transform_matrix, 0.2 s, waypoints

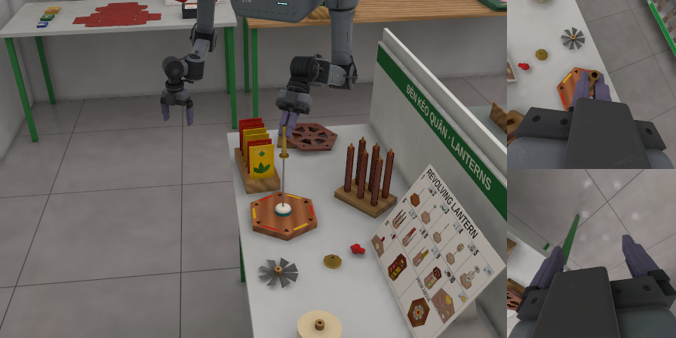R 260 -293 132, 0 0 -100, 0 -100 0, 94. L 511 239 310, 70 -1 -71, -2 -100 0, 11. Base. Camera 1828 739 1080, -77 -35 -54, -41 91 -2
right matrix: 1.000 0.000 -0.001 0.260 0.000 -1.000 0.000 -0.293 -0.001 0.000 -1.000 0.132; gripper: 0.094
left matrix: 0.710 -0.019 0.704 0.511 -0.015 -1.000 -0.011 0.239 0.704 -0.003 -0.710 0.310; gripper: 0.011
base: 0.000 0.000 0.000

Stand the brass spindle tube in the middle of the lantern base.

left matrix: 0.710 -0.019 0.704 0.511 -0.016 -1.000 -0.011 0.239 0.704 -0.003 -0.710 0.293; gripper: 0.008
